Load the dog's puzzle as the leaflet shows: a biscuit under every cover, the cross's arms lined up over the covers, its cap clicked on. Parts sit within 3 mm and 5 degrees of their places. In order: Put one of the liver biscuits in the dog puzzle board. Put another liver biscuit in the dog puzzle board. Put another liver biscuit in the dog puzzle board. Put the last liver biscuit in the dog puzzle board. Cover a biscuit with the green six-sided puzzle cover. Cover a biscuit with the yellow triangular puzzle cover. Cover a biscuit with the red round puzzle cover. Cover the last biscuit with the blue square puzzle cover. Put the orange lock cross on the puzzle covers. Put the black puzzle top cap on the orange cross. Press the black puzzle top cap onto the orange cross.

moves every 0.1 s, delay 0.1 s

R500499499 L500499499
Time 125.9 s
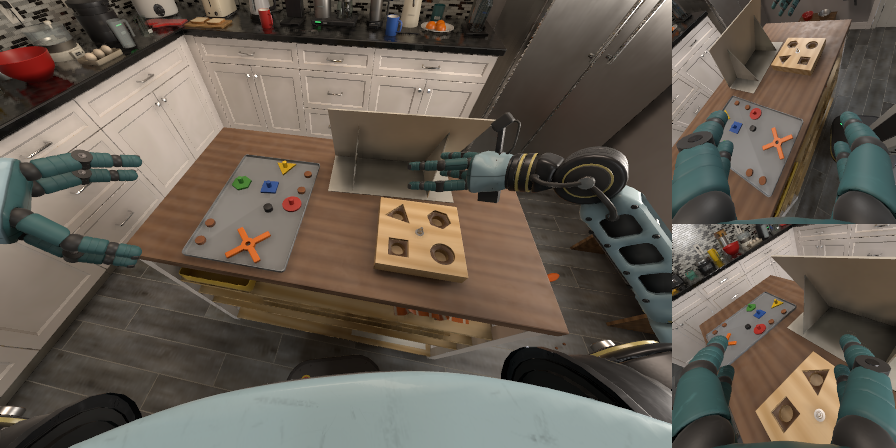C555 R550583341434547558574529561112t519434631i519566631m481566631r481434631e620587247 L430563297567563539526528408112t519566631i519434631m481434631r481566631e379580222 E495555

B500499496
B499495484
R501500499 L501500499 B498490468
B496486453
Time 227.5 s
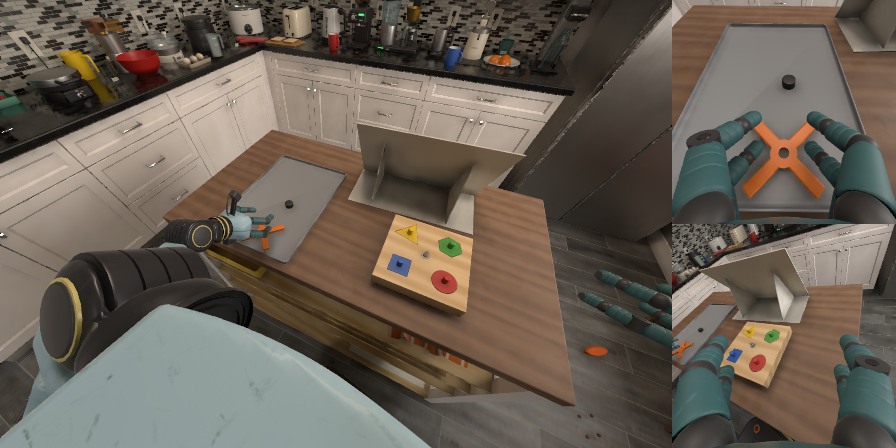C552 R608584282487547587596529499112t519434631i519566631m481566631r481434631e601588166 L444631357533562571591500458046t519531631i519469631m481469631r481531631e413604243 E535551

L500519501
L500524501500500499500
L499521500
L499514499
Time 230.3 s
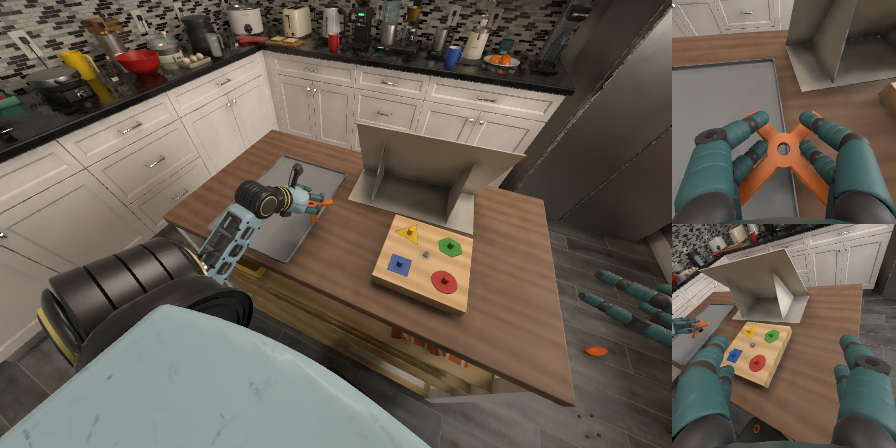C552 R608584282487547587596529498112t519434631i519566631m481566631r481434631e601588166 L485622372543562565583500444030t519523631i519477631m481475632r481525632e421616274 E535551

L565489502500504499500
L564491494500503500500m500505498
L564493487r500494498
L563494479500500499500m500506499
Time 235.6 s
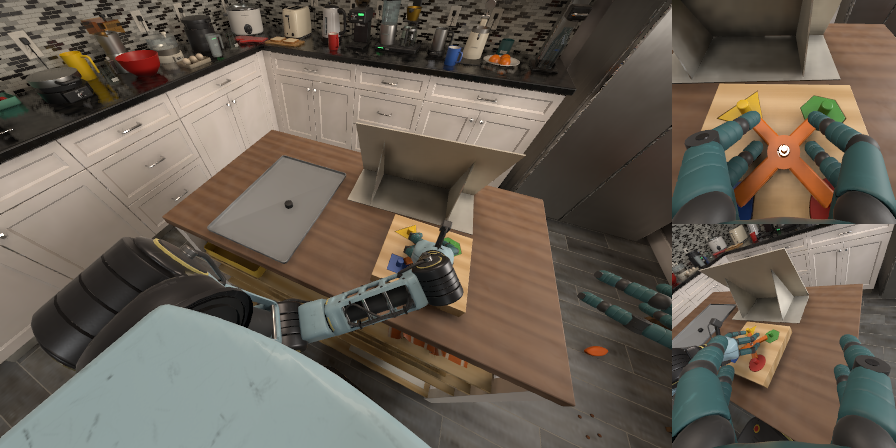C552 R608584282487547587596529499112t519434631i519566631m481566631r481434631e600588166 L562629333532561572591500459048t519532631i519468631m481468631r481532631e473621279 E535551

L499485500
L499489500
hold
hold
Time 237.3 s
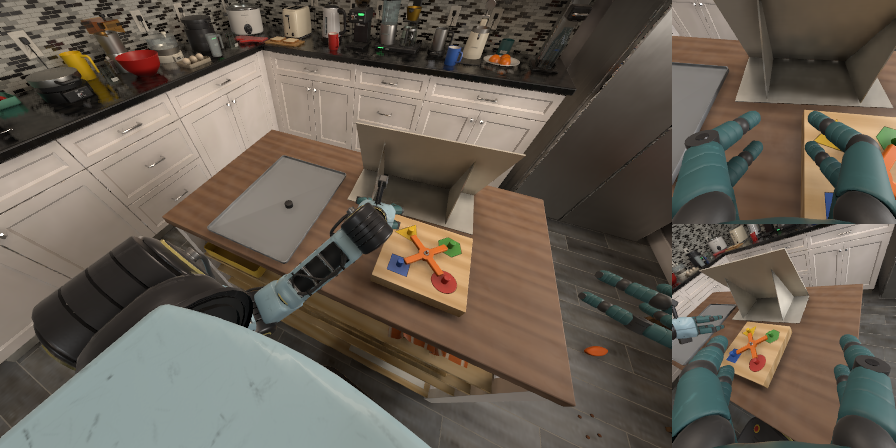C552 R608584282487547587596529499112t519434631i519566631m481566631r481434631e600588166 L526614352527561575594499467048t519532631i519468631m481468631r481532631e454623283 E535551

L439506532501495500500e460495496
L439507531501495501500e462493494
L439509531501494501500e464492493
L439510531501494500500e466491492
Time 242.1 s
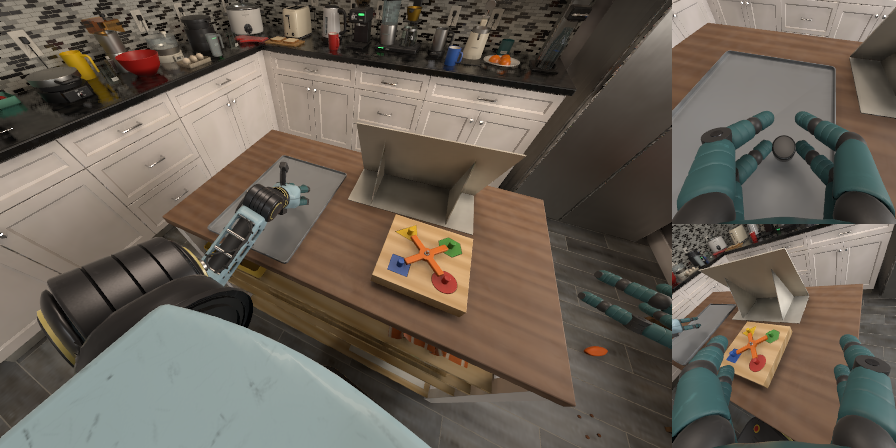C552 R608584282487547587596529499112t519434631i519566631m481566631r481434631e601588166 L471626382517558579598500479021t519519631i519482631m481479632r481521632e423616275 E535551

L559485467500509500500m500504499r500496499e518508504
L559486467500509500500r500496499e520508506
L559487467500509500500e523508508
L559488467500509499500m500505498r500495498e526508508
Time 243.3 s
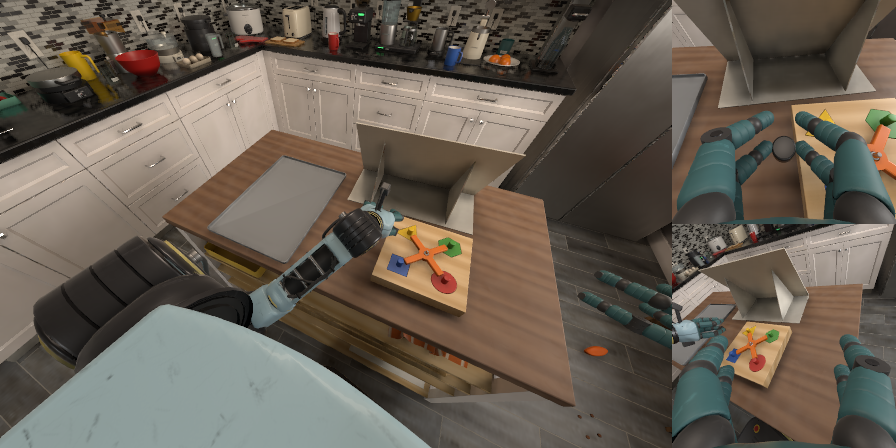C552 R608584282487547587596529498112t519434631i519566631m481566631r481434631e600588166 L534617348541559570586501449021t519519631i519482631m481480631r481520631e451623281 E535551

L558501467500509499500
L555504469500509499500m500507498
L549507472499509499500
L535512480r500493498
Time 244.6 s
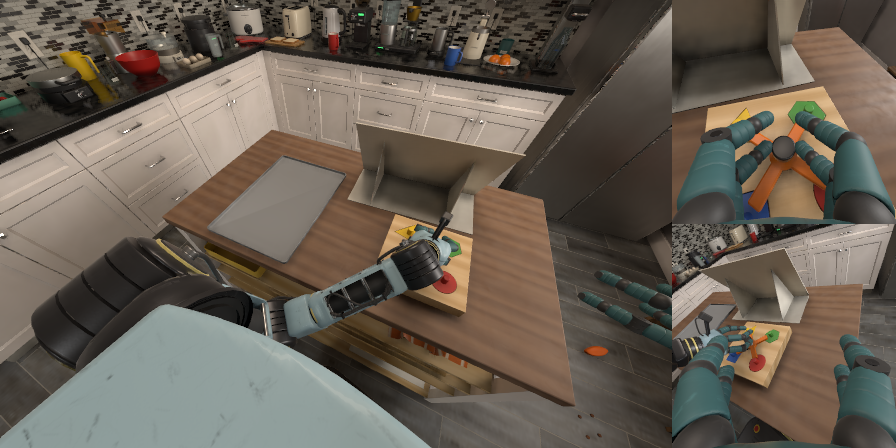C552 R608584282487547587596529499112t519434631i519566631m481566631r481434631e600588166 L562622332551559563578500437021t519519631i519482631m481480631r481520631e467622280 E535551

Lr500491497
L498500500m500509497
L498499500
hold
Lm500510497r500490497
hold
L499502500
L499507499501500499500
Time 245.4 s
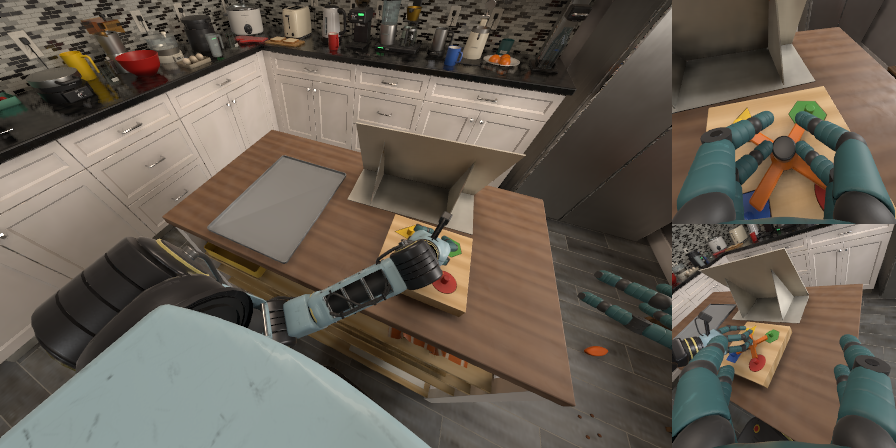C552 R608584282487547587596529499112t519434631i519566631m481566631r481434631e600588166 L562622333551559563578500437021t519519631i519482631m481481631r481520631e467622280 E535551

L498510499r500489497
L498510499
L498507500
hold
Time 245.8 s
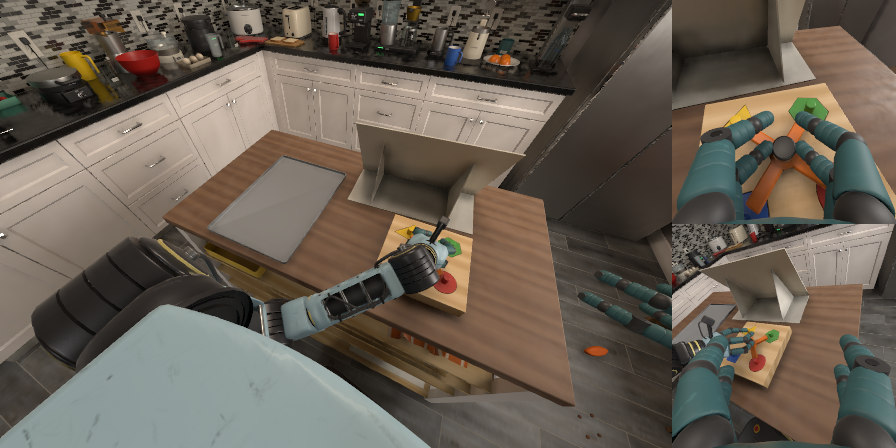C552 R608584282487547587596529499112t519434631i519566631m481566631r481434631e600588166 L562626332551558563578500437021t519519631i519482631m481481631r481520631e466623279 E535551

hold
L499500500r500488497
Lm500511497
hold
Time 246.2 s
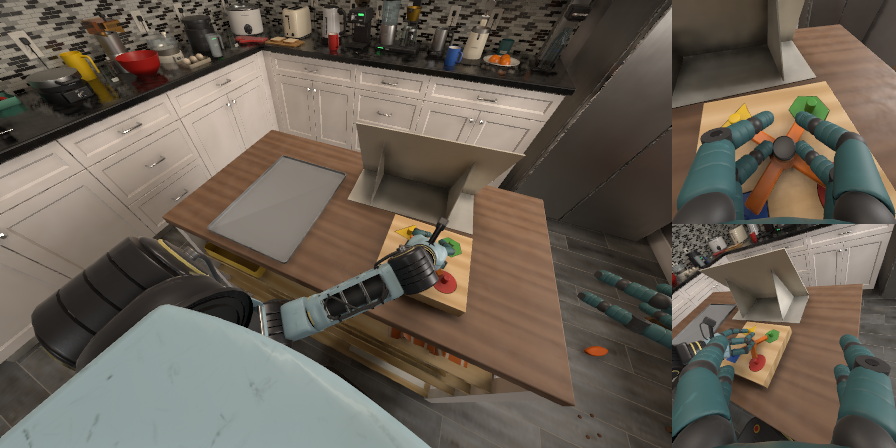C552 R608584282487547587596529499112t519434631i519566631m481566631r481434631e600588166 L562626332551558563578500437021t519519631i519482631m481481631r481520631e465623279 E535551

Lt500507501i500493501m500503498r500496498
Li500493501m500502498r500497498
Li500493500m500501498r500498498
Lt500502500m500500498r500499498
Lm500500499
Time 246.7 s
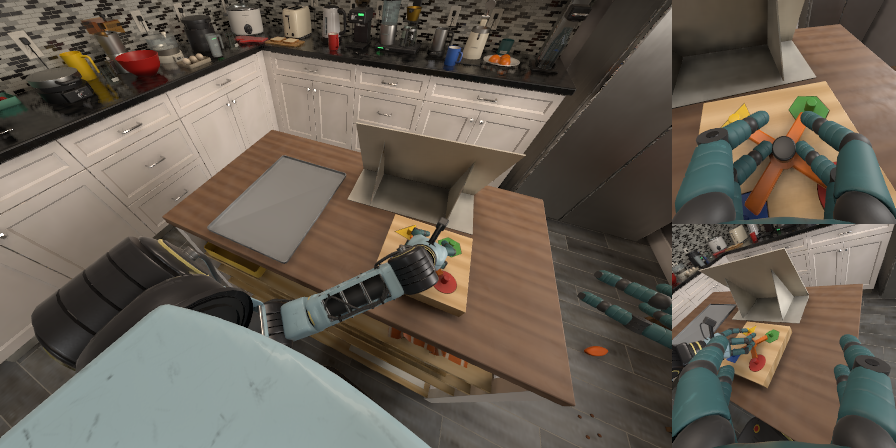C552 R608584282487547587596529499112t519434631i519566631m481566631r481434631e600588166 L562626332551558563578500437033t519525632i519476632m481480630r481520631e466623279 E535551

Lm500499499r500500499
Lm500498500r500501500
Lm500498500r500502500
L498498500m500497502
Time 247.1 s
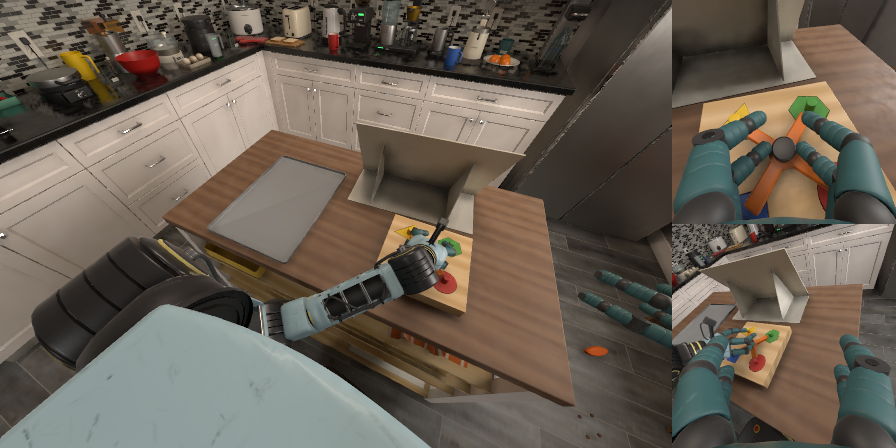C552 R608584282487547587596529499112t519434631i519566631m481566631r481434631e600588166 L562626332551558563578500437035t519526631i519474631m481478629r481521630e465623279 E535551

Lm500497502r500503501
L499495500r500503501
L499491500499500500500
L500487499
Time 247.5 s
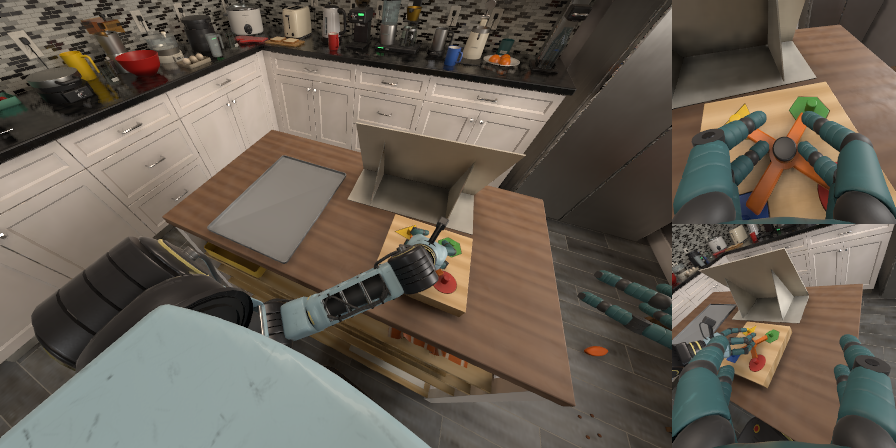C552 R608584282487547587596529499112t519434631i519566631m481566631r481434631e600588166 L562626332551558563578500437035t519526631i519474631m481475631r481524630e466623279 E535551

L500487499
L503489497
L506491494
L508495491
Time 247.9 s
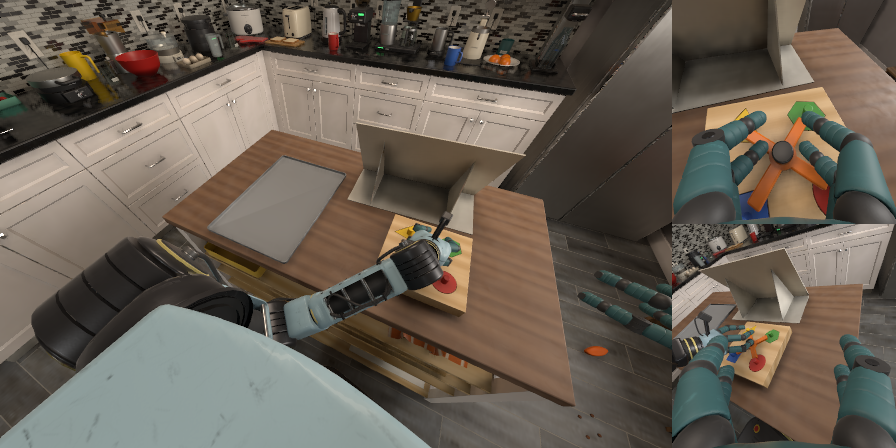C552 R608584282487547587596529499112t519434631i519566631m481566631r481434631e600588166 L563622332551559563578500437035t519526631i519474631m481475631r481525631e468622279 E535551

L509499490
L508503491
L505506494e502500501
L503507496
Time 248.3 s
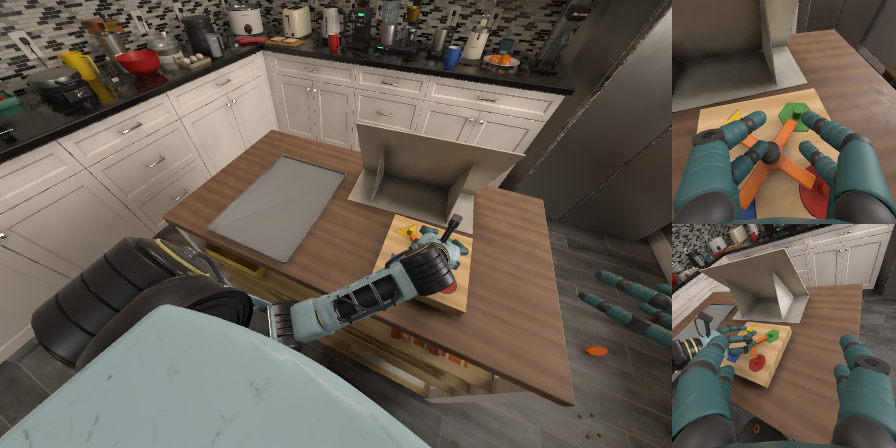C552 R608584282487547587596529499112t519434631i519566631m481566631r481434631e600588166 L566621329551559563578500437035t519526631i519474631m481475631r481525631e471622278 E535551

L500508499
L500507501
L499507501
L500509501
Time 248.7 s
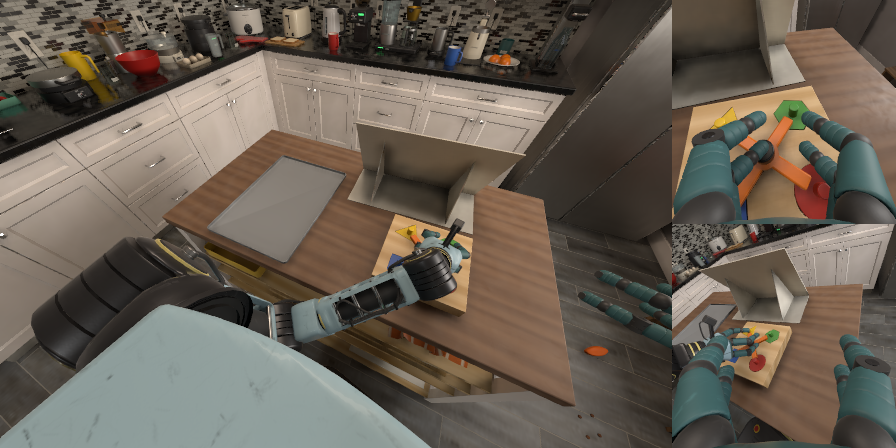C552 R608584282487547587596529499112t519434631i519566631m481566631r481434631e600588166 L567623329551558563578500437035t519526631i519474631m481475631r481525631e471622278 E535551

L500509501
L500510502
hold
hold
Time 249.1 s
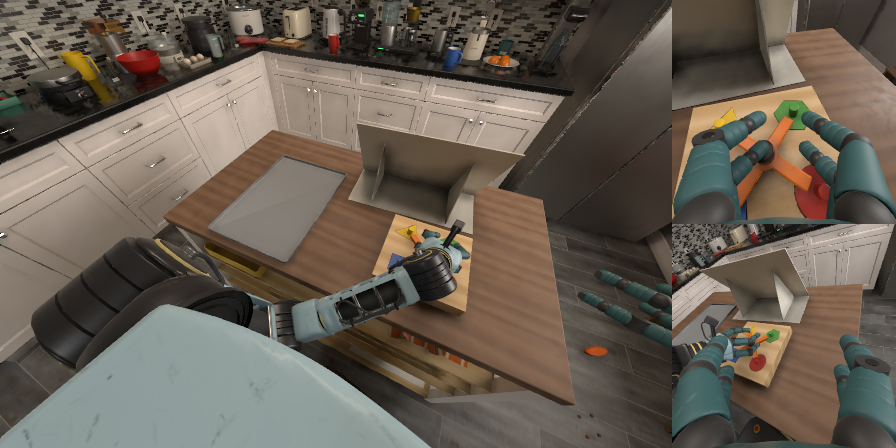C551 R608584283487547587596529499112t519434631i519566631m481566631r481434631e601588167 L568624329551558564578501437035t519526631i519474631m481475631r481525631e471622279 E535551

L499505501m500499501
L498501500
L497496499
L496492500
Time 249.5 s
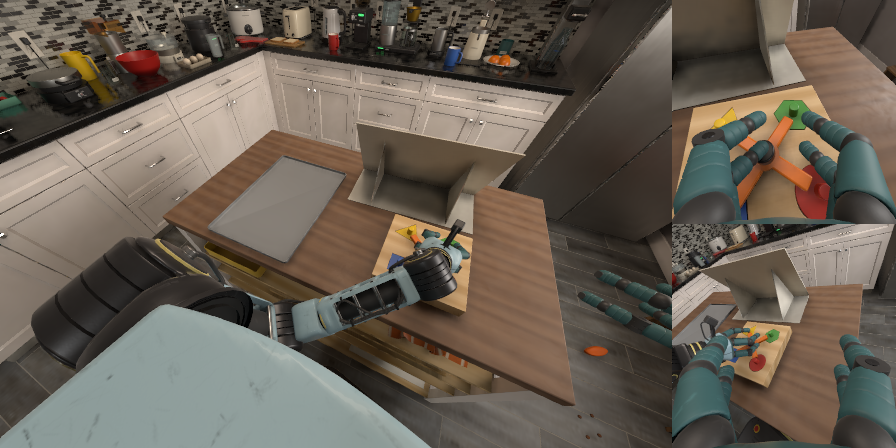C552 R608584283487547587596529499112t519434631i519566631m481566631r481434631e600588166 L567623329551559563578501437035t519526631i519474631m481475631r481525631e471622279 E535551

L493490504499500499500
L490490507
L487495509
L487500509
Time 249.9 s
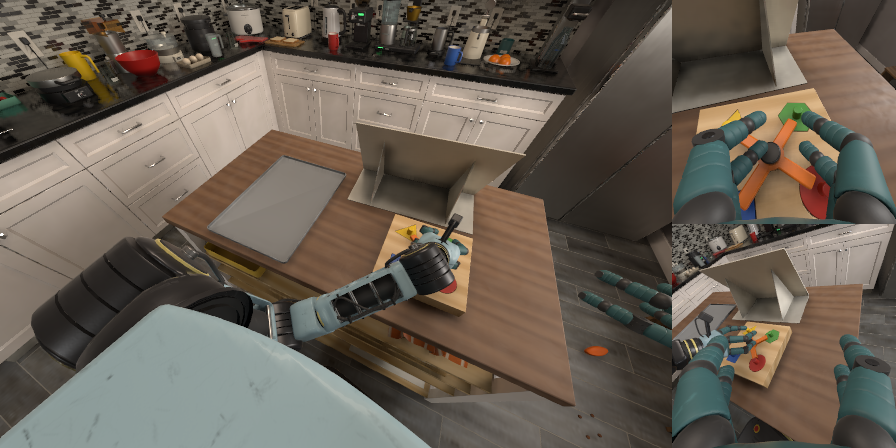C552 R608584282487547587596529499112t519434631i519566631m481566631r481434631e600588166 L565620330551559563578500437035t519526631i519474631m481474631r481525631e471622279 E535551

L490506508m500501500
L494508505
L497510502
L498511500e494500502
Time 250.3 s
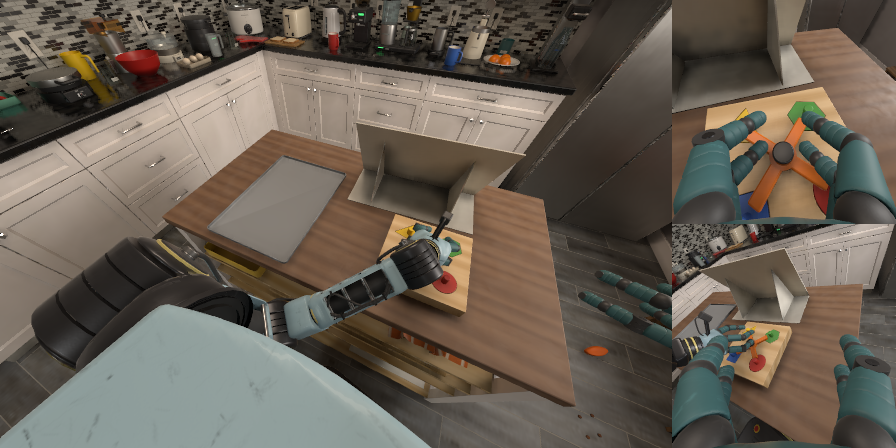C552 R608584282487547587596529499112t519434631i519566631m481566631r481434631e600588166 L562622332551559563578500437035t519526631i519474631m481474631r481525631e468622279 E535551

L498511500
L498511500
hold
L499503499
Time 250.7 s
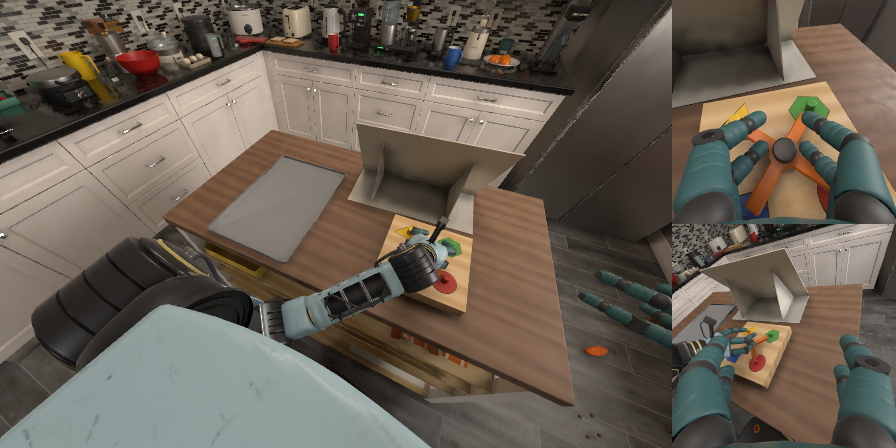C552 R608584282487547587596529499112t519434631i519566631m481566631r481434631e600588166 L562627333551559563578500437035t519526631i519474631m481475631r481525631e466623279 E535551

L499500499
hold
hold
Lm500509500r500492500
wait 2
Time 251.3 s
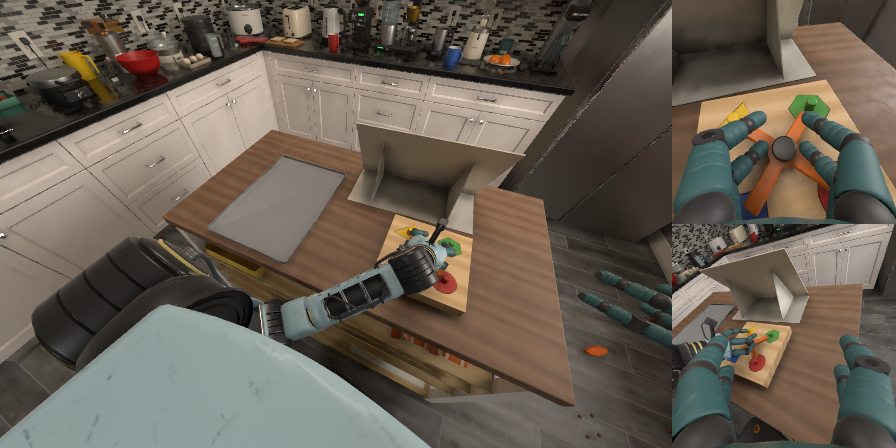C552 R608584282487547587596529499112t519434631i519566631m481566631r481434631e600588166 L562627332551559563578500437035t519526631i519474631m481476631r481524631e465623279 E535551

Lm500505499r500494500
Lm500507498r500491499
Lm500510497r500490499
Lm500512496r500489498
Lm500515495r500487497
Lr500485495
Lm500515495
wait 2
L499498500
L499497500
L499496500
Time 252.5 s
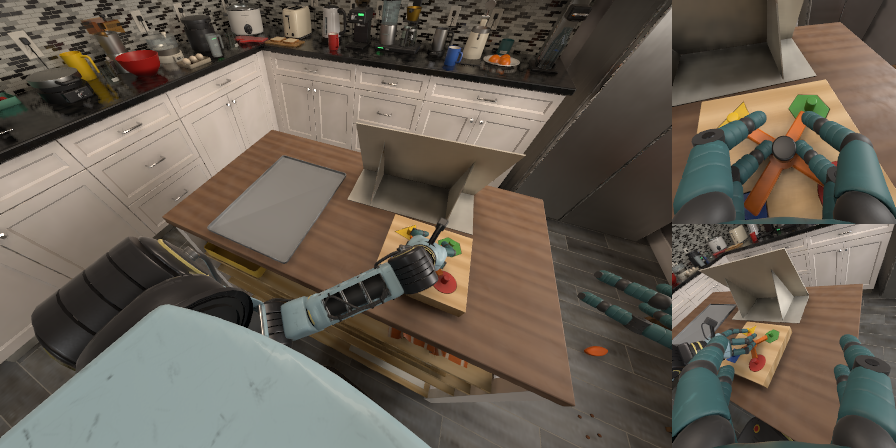C552 R608584282487547587596529499112t519434631i519566631m481566631r481434631e600588166 L562627332551559563578500437035t519526631i519474631m481481632r481519633e466623279 E535551

L499495500
hold
hold
hold
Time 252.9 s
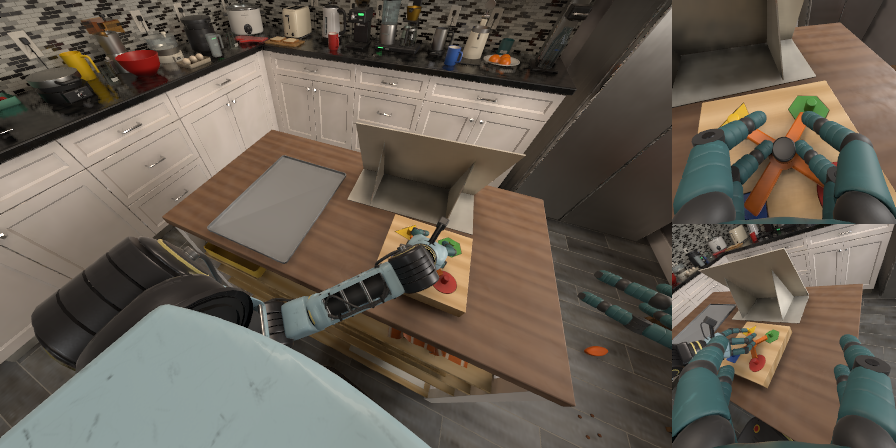C552 R608584282487547587596529499112t519434631i519566631m481566631r481434631e600588165 L562626332551559563578500437035t519526631i519474631m481481632r481519633e466623279 E535551

hold
L498499500m500501500r500499499
L499500500m500499500r500501500
Lt500502500i500498500m500498500r500502500
Lt500505500i500495500m500496500r500503500
Lt500507500i500493500m500488499r500512499
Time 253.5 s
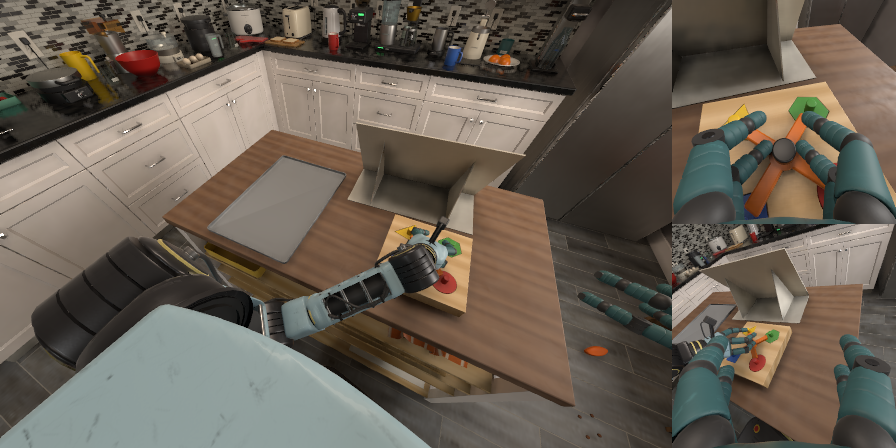C552 R608584282487547587596529499112t519434631i519566631m481566631r481434631e600588166 L562626333551559563578500437036t519526631i519474631m481479632r481521633e466623279 E535551

L498499500t500503500i500497500m500490499r500510499
L498493499m500493499r500507499
L498486499m500498500r500502499
L499481499
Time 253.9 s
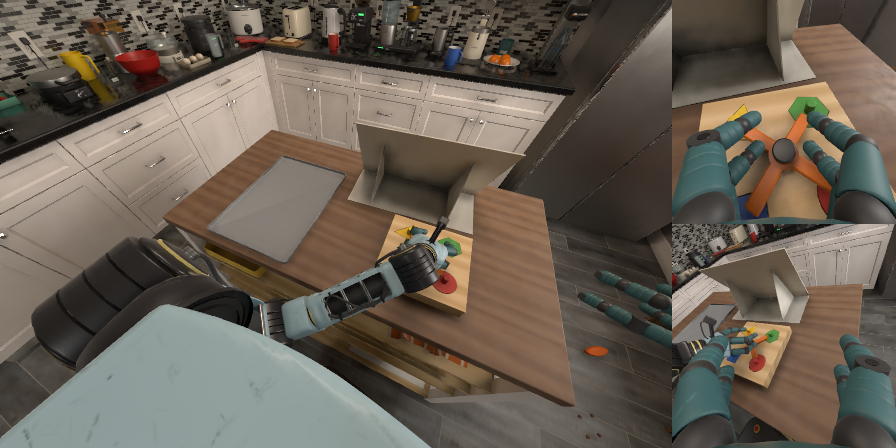C552 R608584282487547587596529499112t519434631i519566631m481566631r481434631e600588166 L562626333551559563578500437046t519531631i519469631m481470631r481530632e466623279 E535551

L498479499
L493475493m500501500
L487471487e503500500
L482467479e501501497
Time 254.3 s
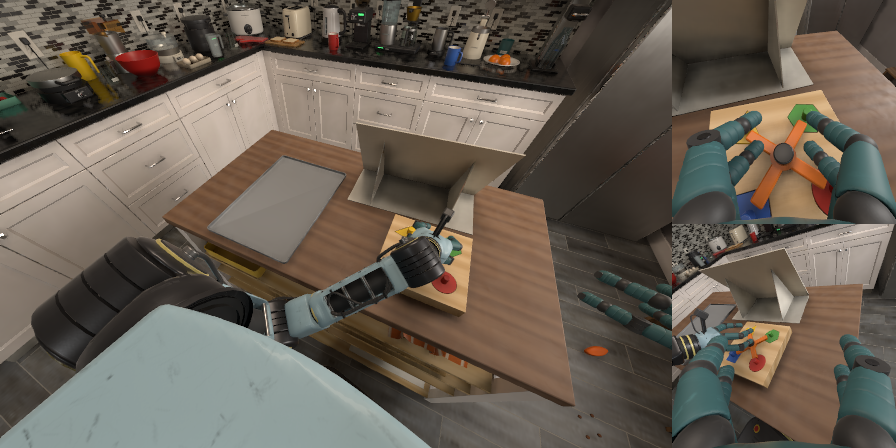C552 R608584282487547587596529499112t519434631i519566631m481566631r481434631e600588166 L562619332551559563578500437045t519530631i519469631m481469632r481531631e468622279 E535551

L478465475e501501496
L476466473e502500493
L477468473e504500494
L481473478e505499495
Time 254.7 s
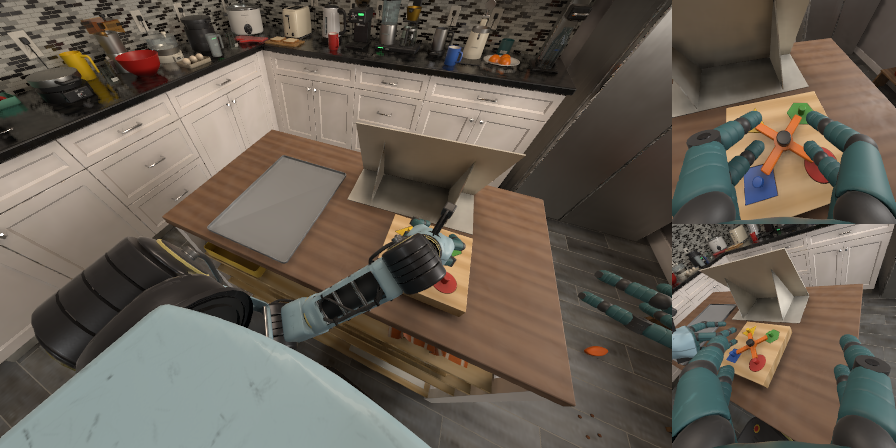C552 R608584282487547587596529499112t519434631i519566631m481566631r481434631e600588166 L555607324551559563577500437045t519530631i519469631m481470631r481531631e468623278 E535551

L486480483
L491488491
hold
hold
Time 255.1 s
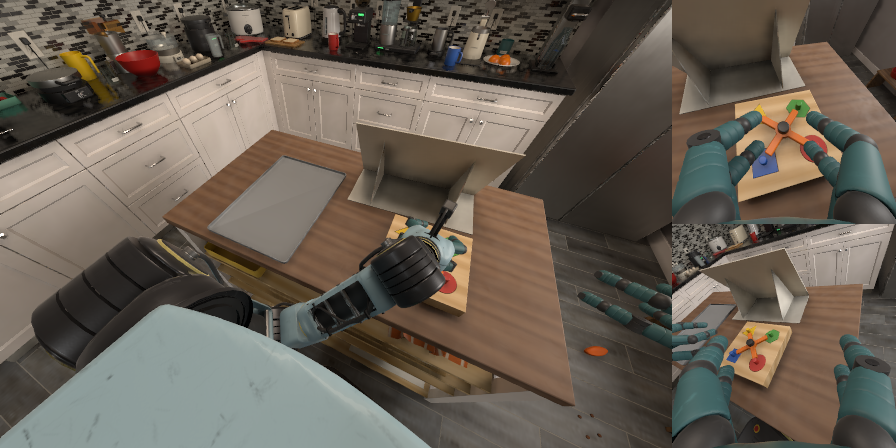C552 R608584282487547587596529499112t519434631i519566631m481566631r481434631e600588166 L550599317551559563578500437045t519530631i519469631m481470631r481531631e470622276 E535551

hold
hold
hold
hold
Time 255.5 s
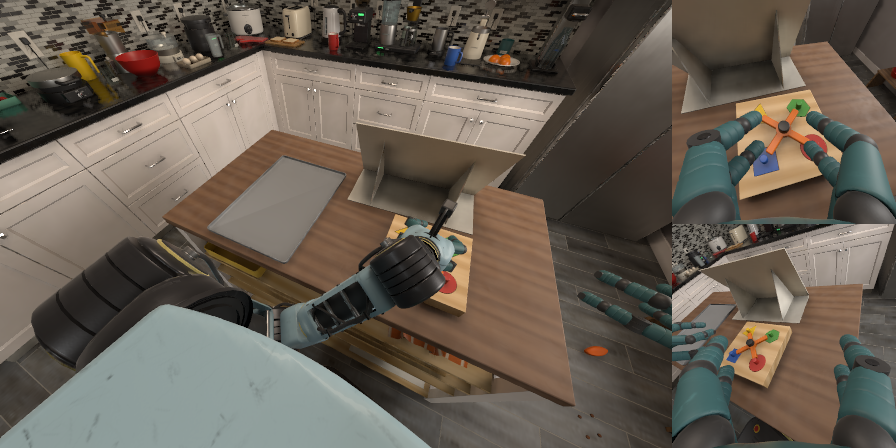C552 R608584282487547587596529499112t519434631i519566631m481566631r481434631e600588166 L550599317551559563578500437045t519530631i519469631m481470631r481531631e470622276 E535551

hold
hold
hold
hold
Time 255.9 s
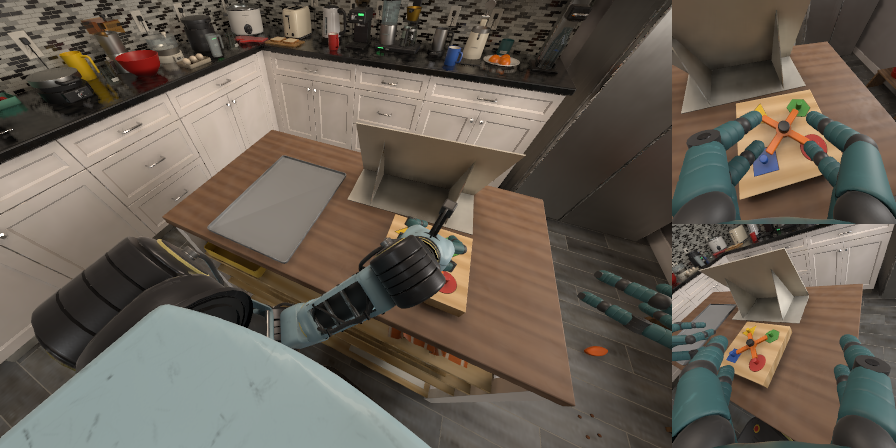C552 R608584282487547587596529499112t519434631i519566631m481566631r481434631e600588166 L550599317551559563578500437045t519530631i519469631m481470631r481531631e470622276 E535551

done
